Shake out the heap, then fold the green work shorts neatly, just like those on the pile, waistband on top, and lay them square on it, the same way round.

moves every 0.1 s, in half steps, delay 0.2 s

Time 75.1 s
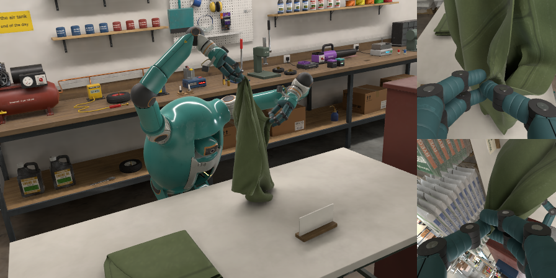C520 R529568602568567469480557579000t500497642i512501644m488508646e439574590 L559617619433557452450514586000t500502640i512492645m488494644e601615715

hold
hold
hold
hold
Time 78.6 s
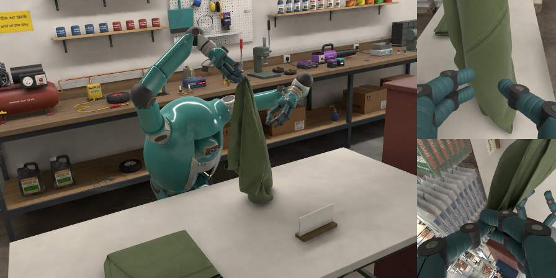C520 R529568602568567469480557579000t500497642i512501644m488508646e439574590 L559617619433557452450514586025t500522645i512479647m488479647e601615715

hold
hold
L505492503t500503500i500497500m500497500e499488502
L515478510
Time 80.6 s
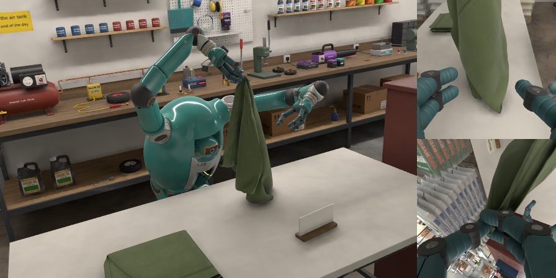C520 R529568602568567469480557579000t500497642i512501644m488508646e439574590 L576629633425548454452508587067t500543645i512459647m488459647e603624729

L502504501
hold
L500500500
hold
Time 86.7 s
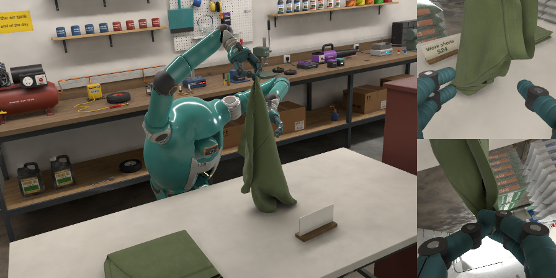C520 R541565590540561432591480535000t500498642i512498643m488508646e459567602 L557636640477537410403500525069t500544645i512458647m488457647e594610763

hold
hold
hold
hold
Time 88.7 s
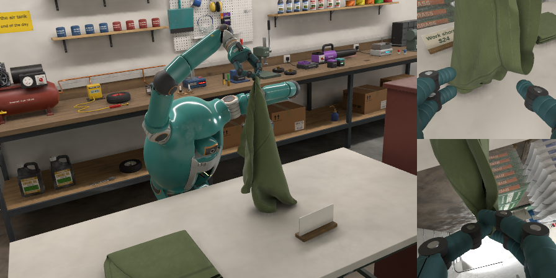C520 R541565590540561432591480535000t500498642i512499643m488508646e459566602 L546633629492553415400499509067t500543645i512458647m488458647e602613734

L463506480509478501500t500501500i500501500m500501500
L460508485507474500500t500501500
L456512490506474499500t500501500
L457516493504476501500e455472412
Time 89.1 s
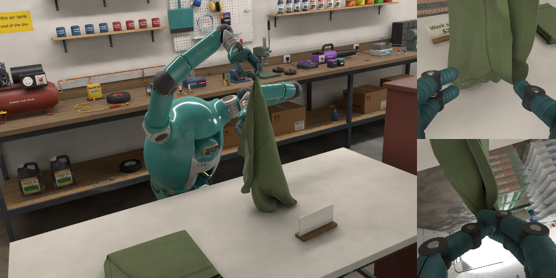C520 R541565590540561432591480535000t500498642i512499643m488508646e459566602 L538634624505560420400499494062t500540645i512461647m488461647e599609713

L460518495504476501500t500499500i500501500m500501500
L467516495504474501500
L474516495506476502500
L486508496504486501500
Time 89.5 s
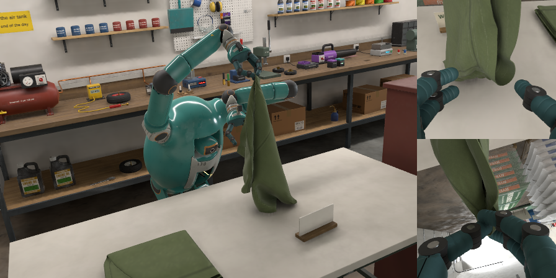C520 R541565590540561432591480535000t500498642i512499643m488508646e459566602 L529638623521563425404500472062t500540645i512461647m488461647e587603689

L496504499
hold
hold
hold
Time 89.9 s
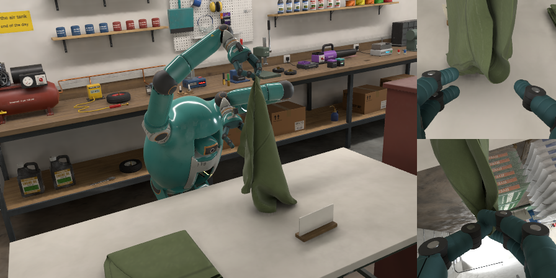C520 R541565590540561432591480535000t500498642i512499643m488508646e459566602 L527639622526564428406500466062t500540645i512461647m488461647e584602685

hold
hold
hold
hold
hold
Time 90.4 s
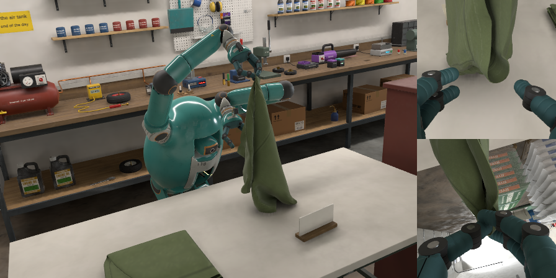C520 R541565590540561432591480535000t500498642i512499643m488508646e459566602 L527639622526564428406500466062t500540645i512461647m488461647e584602685

hold
L498506489
L496514478
L497520476
L501520477
L504518479
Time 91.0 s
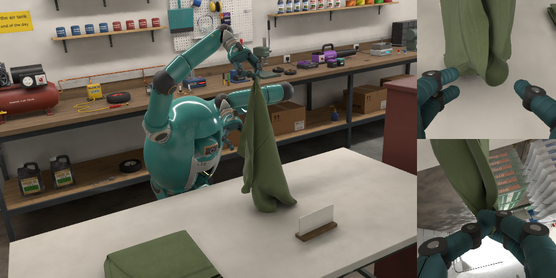C520 R541565590540561432591480535000t500498642i512499643m488508646e459566602 L527642618526564428406500466062t500540645i512461647m488461647e583604683

L507518478
L510518478
L512518479
L509512487
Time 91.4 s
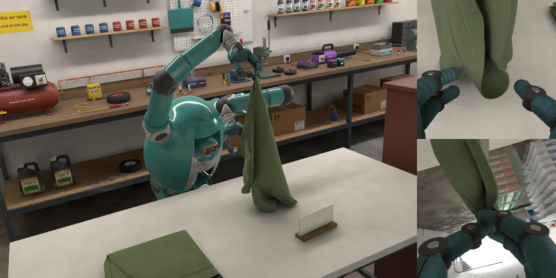C520 R541565590540561432591480535000t500498642i512499643m488508646e459566602 L528646613526564428406500466062t500540645i512461647m488461647e583607681

hold
hold
Lt500497500i500503500m500503500
Lt500493499i500505499m500505499
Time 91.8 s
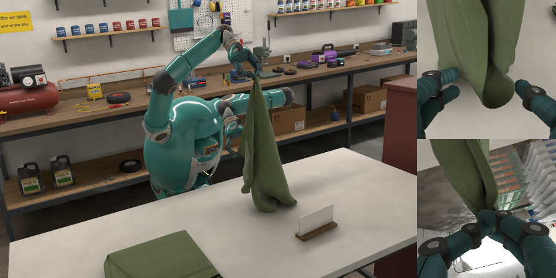C520 R541565590540561432591480535000t500498642i512498643m488508646e459566602 L529647612526564428406500466061t500540645i512461647m488461647e584609681

Lt500498500i500502500m500502500
Lt500492499i500506499m500506499
Lt500500501i500500501m500500501
Lt500495500i500504500m500504500
Lt500498500
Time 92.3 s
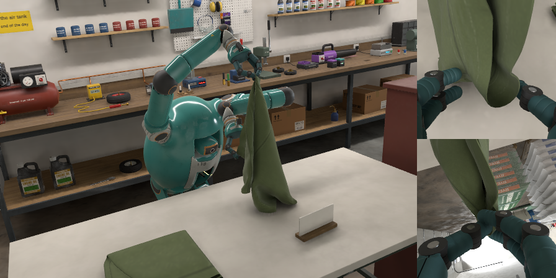C520 R541565590540561432591480535000t500498642i512498643m488508646e459566602 L529647612526564428406500466050t500534645i512466646m488466646e584609681

Lt500490498i500507499m500508499
Lt500479494i500516496m500516496
Lt500469488i500525493m500525493
Lt500473489i500523493m500523493
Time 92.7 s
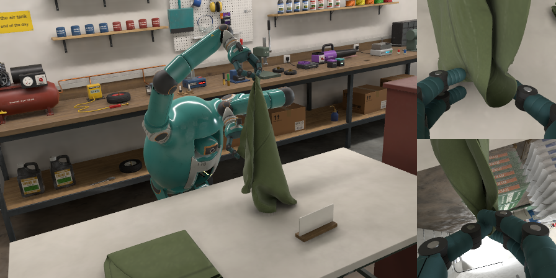C520 R541565590540561432591480535000t500498642i512498643m488508646e459566602 L529647612526564428406500466033t500524643i512473645m488474645e584609681

Lt500485495i500515496m500515496
Lt500496501i500507499m500507499
Lt500502503i500502501m500502501
Lt500511506i500495503m500495503
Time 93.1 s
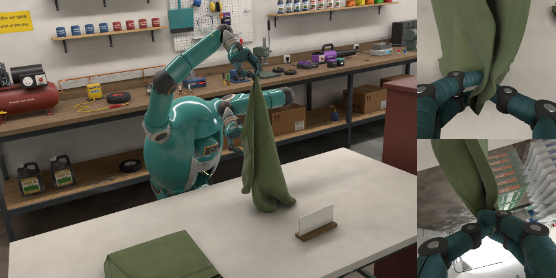C520 R541565590540561432591480535000t500498642i512498643m488508646e459566602 L529647612526564428406500466000t500504637i512489642m488489642e584609681

Lt500518507i500490503m500489503
Lt500518506i500489503m500489503
Lt500510503
hold
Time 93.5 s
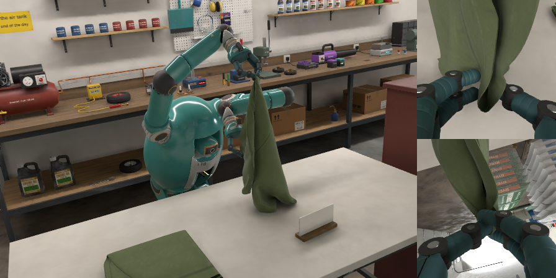C520 R541565590540561432591480535000t500498642i512498643m488508646e459566602 L529647612526564428406500466020t500519644i512482646m488481646e584609681

hold
Lt500497500i500503500m500502500
Lt500493498i500505499m500505499
Lt500498500i500503500m500503500
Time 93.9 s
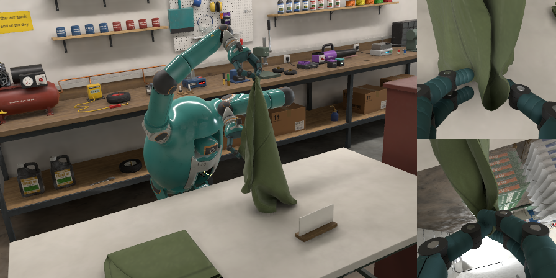C520 R541565590540561432591480535000t500498642i512498643m488508646e459566602 L529647612526564428406500466027t500522645i512478646m488478646e584609681

Lt500492497i500506498m500506498
Lt500484494i500512496m500512496
Lt500475487i500519492m500520492
Lt500477488i500519492m500519492
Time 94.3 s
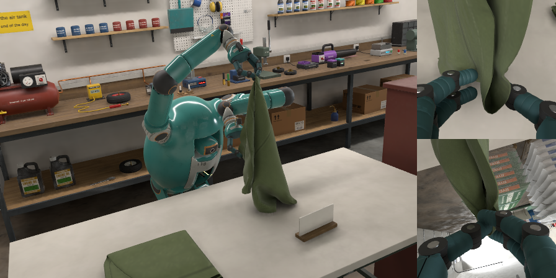C520 R541565590540561432591480535000t500498642i512498643m488508646e459566602 L529647612526564428406500466010t500513643i512486645m488486645e584609681

Lt500483491i500515494m500515494
Li500515494
Lm500516493
Lt500483490i500517493
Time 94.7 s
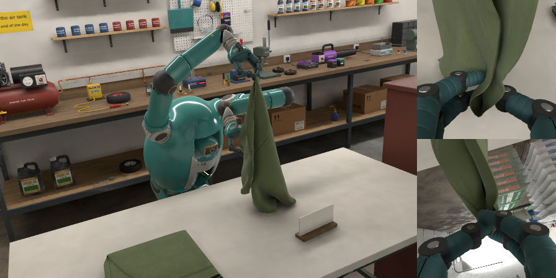C520 R541565590540561432591480535000t500498642i512498643m488508646e459566602 L529647612526564428406500466000t500504640i512491643m488492643e584609681

Lt500482490m500517493
Li500517492m500517492
Lt500481489
Li500518491m500518491
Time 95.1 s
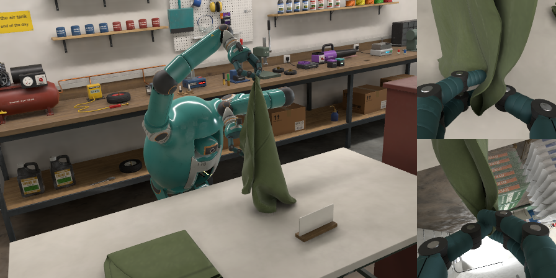C520 R541565590540561432591480535000t500498642i512498643m488508646e459566602 L529647612526564428406500466000t500505641i512492644m488492644e584609681

hold
hold
hold
hold
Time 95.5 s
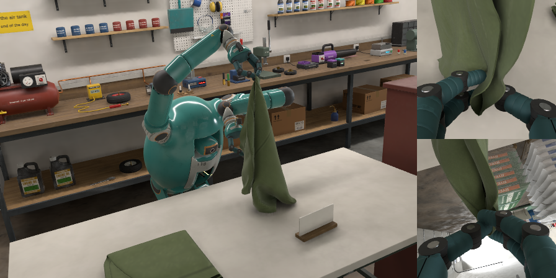C520 R541565590540561432591480535000t500498642i512498643m488508646e459566602 L529647612526564428406500466000t500504641i512492644m488492644e584609681

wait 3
R497496501500498500500 L503498502
R487488498497492505500 L519486501501508496500
R475480498493484510500 L536472500502516494500
R471476497489482512500 L542464502501518491500
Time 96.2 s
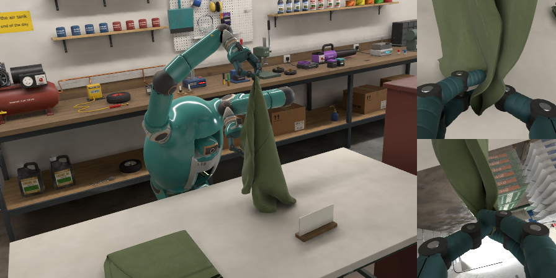C520 R540564589541561432591481538000t500498642i512498643m488508646e458566601 L531646612525564427405501469000t500504641i512492644m488492644e585608683

R469478496489482512500 L544462503501518491500
R471480497491480513500 L542462502503518492500
R471480497491480513500 L544462503503518492500
R473482497492482512500 L543460505501518491500
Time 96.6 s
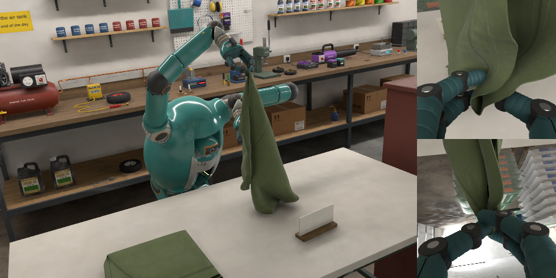C520 R533560589545561434585493552000t500498642i512499643m488508646e452565599 L540638612519564425402508482000t500504641i512492644m488492644e592605696

R474484499492482512500 L542458506501518491500
R474486499491482513500e472500498 L542458506501516491500
R475488498491482513500e471500500 L540456508501516491500
R477492499492480512500 L539456510501518491500e507486548
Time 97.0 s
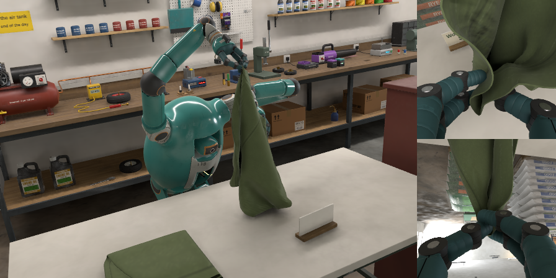C520 R528556588548561437577504564000t500499642i512499643m488508646e446565598 L549629613513564424401514495000t500504641i512492644m488492644e596603708

R478494500491480511500 L539454510501518491500
R478498500489480512500 L541454511502518489500
R477500502489478512500 L540452512502520487500
R477502499489478512500 L542450513501520484500
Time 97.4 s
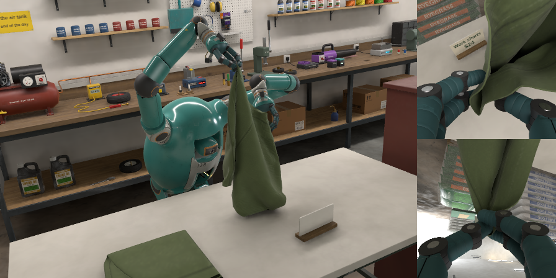C520 R523555588552561441565516574000t500499642i512499643m488508646e441567597 L558619615507564424403521509000t500504641i512492644m488492644e598601717

R478502500489478512500 L543448515501520484500
R478502500489478512500 L542448516502520487500
R478502500489478512500 L544446517502520487500
R481502499489478512500 L541446518501520484500
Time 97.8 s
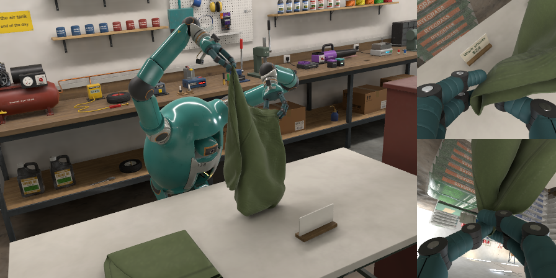C520 R518556588556561445550528582000t500499642i512499643m488508647e436569594 L567608619502565424408531524000t500504641i512492644m488492644e598600724

R481502499489478512500 L539444517501520484500
R482506502489476512500 L538444516503520485500
R483506503489476512500 L533446515503520485500e493482503
R488504504489478512500 L528446516501520484500
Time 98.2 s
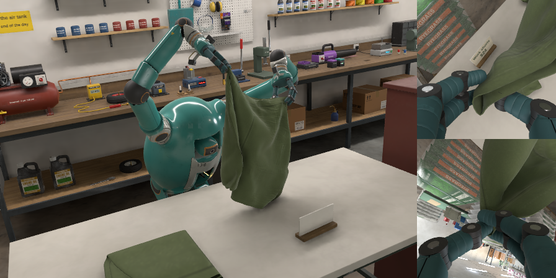C520 R514557589560563450532538587000t500499642i512499643m488508647e432572592 L576596623498566425417541538000t500504641i512492644m488492644e597598726

R489504505489478512500 L526446515500518486500
R491506506489478512500 L521448512502518487500
R491508506489478512500 L517448511502518487500
R489510505489478512500 L515448510500516486500
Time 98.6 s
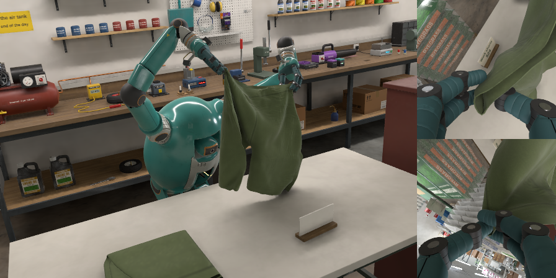C520 R511558590562564455513548587000t500499642i512499643m488508647e429573591 L581584626494567426428549550000t500504641i512492644m488493644e596594724

R491512506489478512500e487506498 L515448510500516486500
R494512506489478512500 L513448509502518487500
R494514506489480512500 L512448508501518488500t500481488
R492516504489480512500 L510448507499516487500
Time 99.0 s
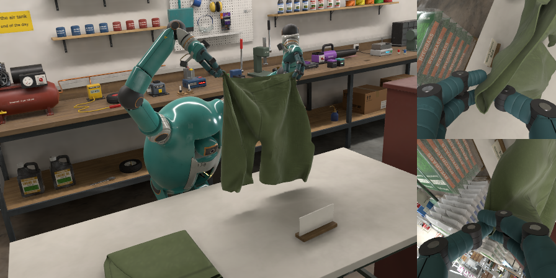C520 R510561591563567461494555583000t500499642i512499643m488508647e427575590 L584573628491569428441555560000t500504641i512492644m488493644e592589719

R492516504491480511500 L508454506501514488500
R496510502493486507500 L502472504500508493500
R499504502498496503500
L502498501
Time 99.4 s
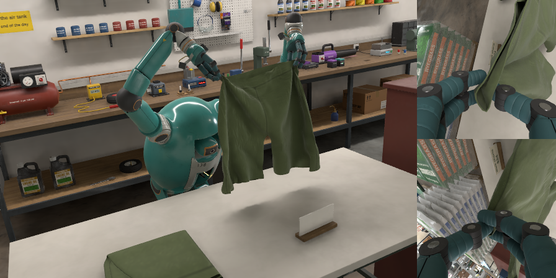C520 R508564592563569464479559578000t500499642i512499643m488508647e426577589 L586564629488569429452559565000t500504641i512492644m488493644e588583715

R502498501 L502498501500500500500
L500500500
hold
hold
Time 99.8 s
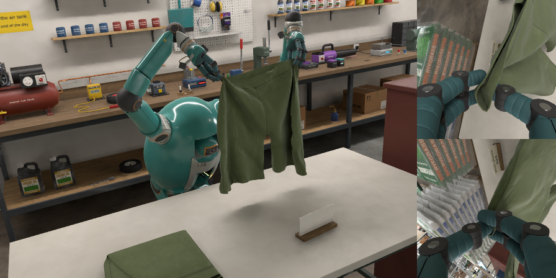C520 R509564592563569464479559578000t500499642i512499643m488508647e426576589 L586563629489569429452559565000t500504641i512492644m488493644e588583715

hold
hold
hold
hold
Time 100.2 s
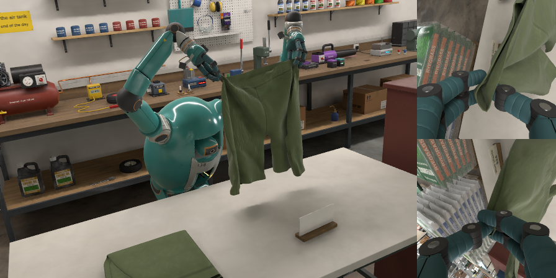C520 R509564592563569464479559578000t500499642i512499643m488508647e426576589 L586564629489569429452559565000t500504641i512492644m488493644e588583715

hold
hold
hold
hold
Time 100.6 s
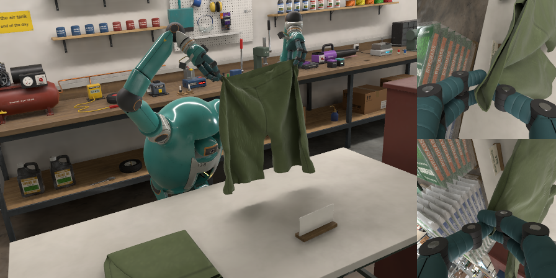C520 R509564592563569464479559578000t500499642i512499643m488508647e426576589 L586564629489569429452559565000t500504641i512492644m488493644e588583715

hold
hold
hold
hold
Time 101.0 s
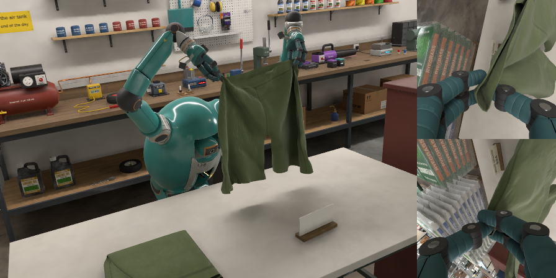C520 R509564592563569464479559578000t500499642i512499643m488508647e426576589 L586564629489569429452559565000t500504641i512492644m488493644e588583715

hold
hold
hold
hold
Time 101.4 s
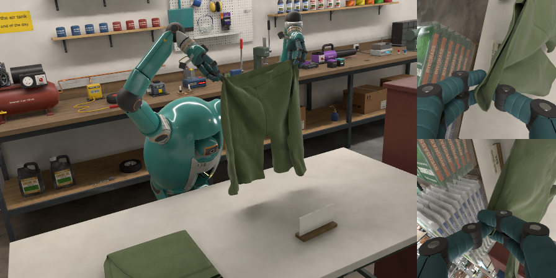C520 R509564592563569464479559578000t500499642i512499643m488508647e426576589 L586564629489569429452559565000t500504641i512492644m488493644e588583715

hold
hold
hold
hold
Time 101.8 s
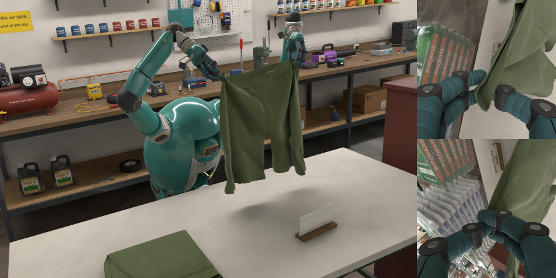C520 R509564592563569464479559578000t500499642i512499643m488508647e426576589 L586564629489569429452559565000t500504641i512492644m488493644e588583715

hold
hold
hold
hold
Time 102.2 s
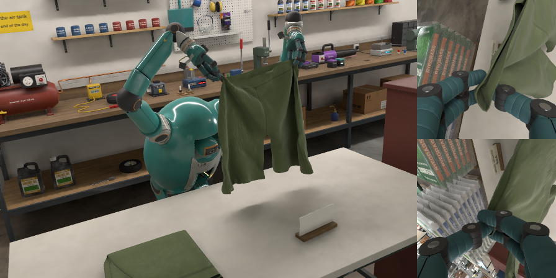C520 R509564592563569464479559578000t500499642i512499643m488508647e426576589 L586564629489569429452559565000t500504641i512492644m488493644e588583715

hold
hold
hold
hold
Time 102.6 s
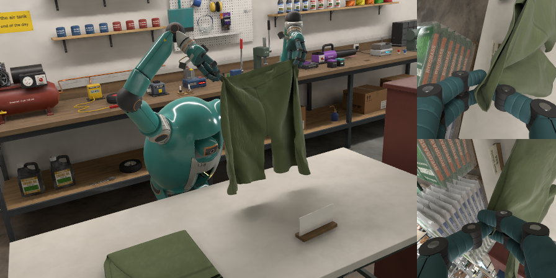C520 R509564592563569464479559578000t500499642i512499643m488508647e426576589 L586564629489569429452559565000t500504641i512492644m488493644e588583715

hold
hold
hold
hold
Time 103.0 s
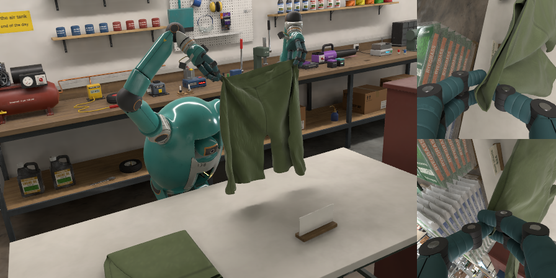C520 R509564592563569464479559578000t500499642i512499643m488508647e426576589 L586564629489569429452559565000t500504641i512492644m488493644e588583715

hold
hold
hold
hold
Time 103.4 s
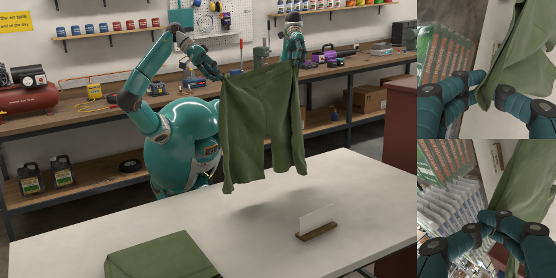C520 R509564592563569464479559578000t500499642i512499643m488508647e426576589 L586564629489569429452559565000t500504641i512492644m488493644e588583715

hold
hold
hold
hold
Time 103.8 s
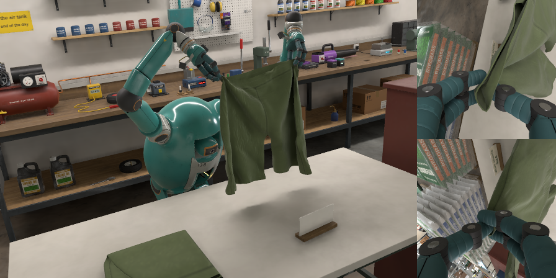C520 R509564592563569464479559578000t500499642i512499643m488508647e426576589 L586564629489569429452559565000t500504641i512492644m488493644e588583715

hold
hold
hold
hold
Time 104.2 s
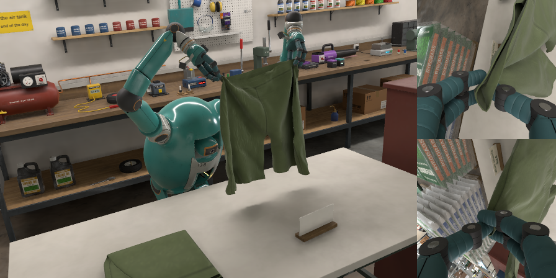C520 R509564592563569464479559578000t500499642i512499643m488508647e426576589 L586564629489569429452559565000t500504641i512492644m488493644e588583715

hold
hold
hold
R497456501 L502454501
R497428498 L504426501
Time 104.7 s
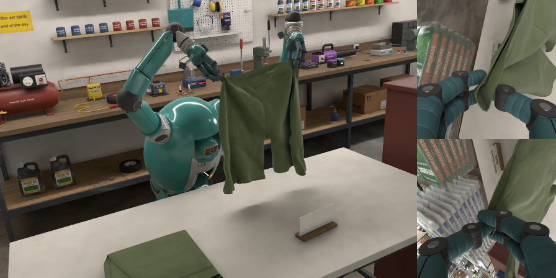C520 R509564592563569464479559578000t500499642i512499643m488508647e426576589 L586564629489569429452559565000t500504641i512492644m488493644e588583715

R500492493e499496502 L502492494
R507578483e463540473 L507580483
R508556488 L508558491
R496462509 L498462511
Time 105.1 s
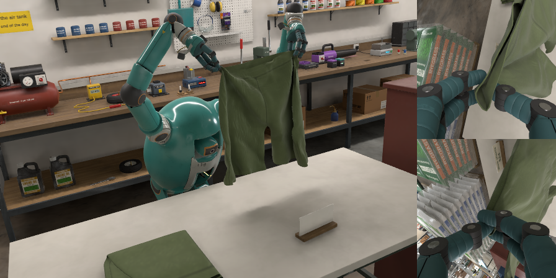C520 R508557592563569464479559578000t500499642i512499643m488508647e428573591 L586557629489569429453559565000t500504641i512492644m488493644e584578711

R484398528m500475487 L485396526
R489452517 L490452515
R505550489e476526482 L504552491
R517602471e456552465 L519606472
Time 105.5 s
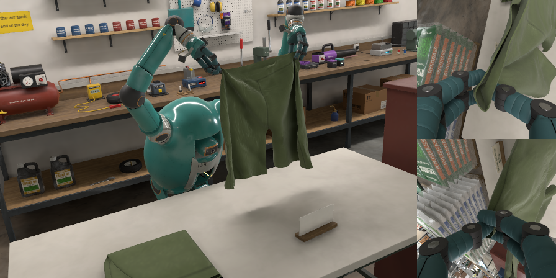C520 R508553593563569465479559578000t500499642i512499643m488508647e430571592 L585552630488569429453559565000t500504641i512492644m488493644e581576710

R509538487 L508540488
R490440515 L492440516
R482398531 L483394529
R492472512 L493472510
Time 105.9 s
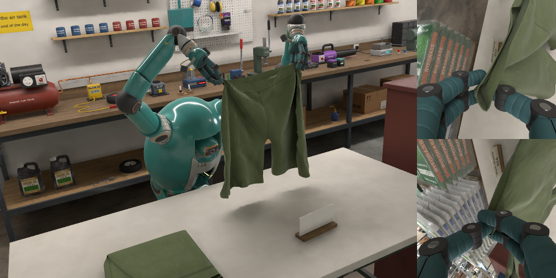C520 R510563589562570464479559578000t500499642i512499643m488508647e428574590 L588563627489569429452559565000t500504641i512492644m488493644e585580712

R509566482e471534476 L509568482e541544525
R518602469e456552465 L519606472
R504540493 L504544493
R488470518 L489474519
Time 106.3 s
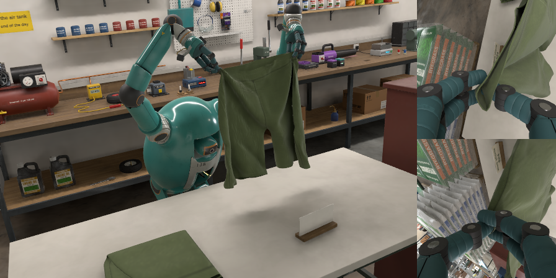C520 R509563590562569464479559578000t500499642i512499643m488508647e425577588 L587562628489570429452559565000t500504641i512492644m488493644e588584714

R486468522 L487468523
R496502507 L497504508
R505514496 L505516496
R502506497
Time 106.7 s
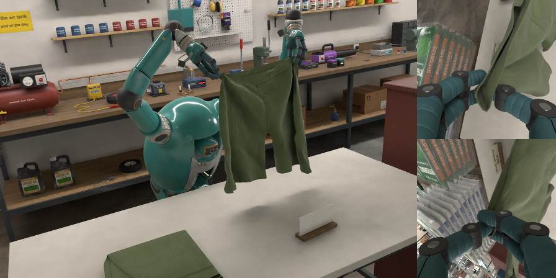C520 R508562592563569464479559578000t500499642i512499643m488508647e426576589 L586561630489569429453559565000t500504641i512492644m488493644e587582714

hold
hold
hold
R501500498
